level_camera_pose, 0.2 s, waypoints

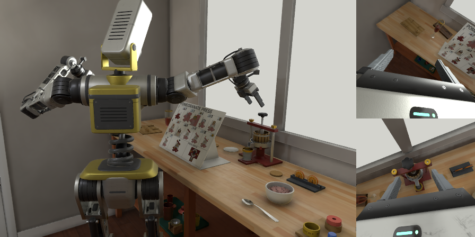R 384 233 1388, 58 77 27, 42 0 -91, 80. L -469 171 1598, 41 64 65, 84 0 -54, 110. Base. Camera 551, 0 22 98, 100 0 0
R596558597558577527542500409080 L383543649541564565584500446110 B500500500

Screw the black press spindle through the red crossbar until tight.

done
